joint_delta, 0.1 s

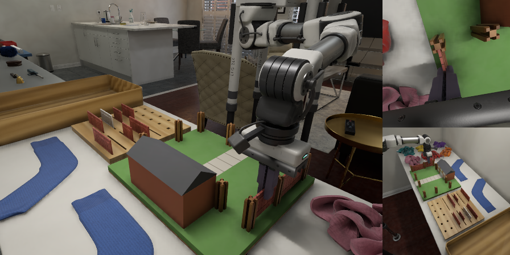R joints -69 96 101 73 80 82 2, 761 338 85, 0 -1 -100, -8 -100 1, 3. Torso joints 601. Base. Camera 1141 483 406, -67 -60 -43, -67 74 0

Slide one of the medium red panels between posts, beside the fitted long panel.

R501494504499504493500497
